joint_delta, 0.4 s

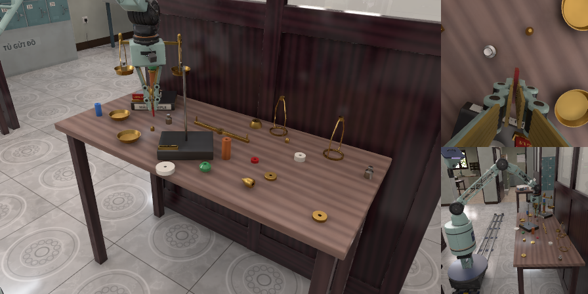R joints -8 49 82 0 49 148, 928 122 823, 0 0 -100, -65 76 -1, 5. Torso joints 11. Base. Camera -105 -638 1365, 79 35 -50, 42 -91 2

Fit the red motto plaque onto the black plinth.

R520446598477448333495 B500500500
